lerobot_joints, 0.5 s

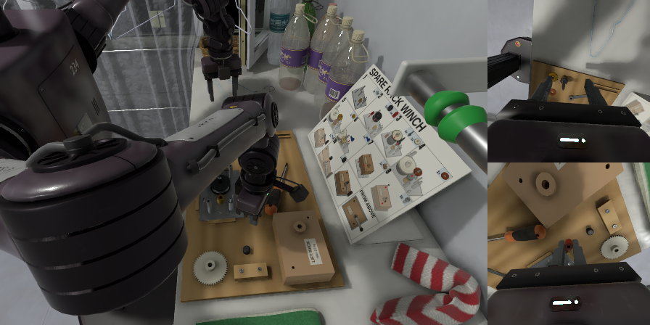R joints 114 29 -120 104 -67 15 13, 469 -120 89, 0 0 -100, -50 -87 0, 15. L joints 134 62 -129 119 -82 17 63, 411 294 157, 0 0 -100, 98 19 0, 64. Torso joints 722. Base. Camera 411 -460 626, 6 69 -72, 100 -9 0
{"right_j1.pos": 113.6, "right_j2.pos": 28.7, "right_j3.pos": -120.1, "right_j4.pos": 104.4, "right_j5.pos": -67.0, "right_j6.pos": 15.3, "right_j7.pos": 13.3, "right_grip.pos": 13, "left_j1.pos": 133.9, "left_j2.pos": 62.1, "left_j3.pos": -128.5, "left_j4.pos": 119.4, "left_j5.pos": -81.9, "left_j6.pos": 17.0, "left_j7.pos": 62.7, "left_grip.pos": 58, "t1.pos": 721.9, "forward.pos": 0.0, "left.pos": 0.0, "turn_left.pos": 0.0}

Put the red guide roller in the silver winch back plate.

{"right_j1.pos": 110.7, "right_j2.pos": 14.0, "right_j3.pos": -109.8, "right_j4.pos": 108.2, "right_j5.pos": -69.7, "right_j6.pos": 14.5, "right_j7.pos": 45.5, "right_grip.pos": 0, "left_j1.pos": 133.9, "left_j2.pos": 62.0, "left_j3.pos": -128.5, "left_j4.pos": 119.3, "left_j5.pos": -82.0, "left_j6.pos": 17.1, "left_j7.pos": 62.7, "left_grip.pos": 58, "t1.pos": 721.5, "forward.pos": 0.0, "left.pos": 0.0, "turn_left.pos": 0.0}
